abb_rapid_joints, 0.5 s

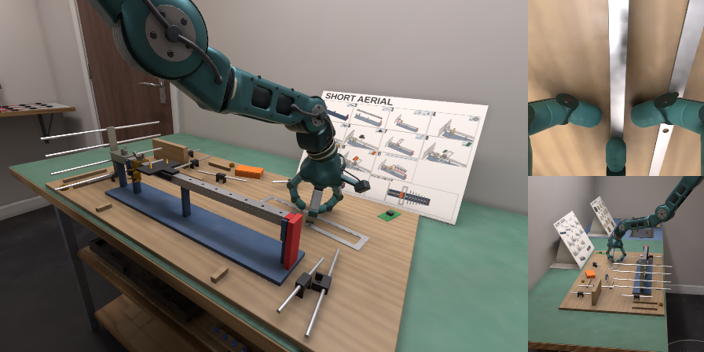R joints 21 27 48 -7 -39 -158, 543 -169 11, 2 13 -99, -79 60 6, 29, tips 0 -23 136, 20 12 136, -20 11 136. Torso joints 797. Base. Camera 40 -362 315, 78 50 -38, 56 -83 5
MoveAbsJ [21.4,27.3,47.9,-6.7,-38.7,-157.6], vmax, fine, tool0;
g_MoveTo 29.2;
Set_thumb [0.0,-22.7,136.0];
Set_index [20.1,11.6,135.7];
Set_middle [-19.7,11.4,136.1];
Set_torso [797.3];
Set_base [0.0,0.0,0.0];

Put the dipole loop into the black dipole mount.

MoveAbsJ [21.4,27.6,46.8,-6.8,-38.1,-157.4], vmax, fine, tool0;
g_MoveTo 17.9;
Set_thumb [0.0,-17.2,136.6];
Set_index [15.1,9.1,136.3];
Set_middle [-13.2,7.5,136.0];
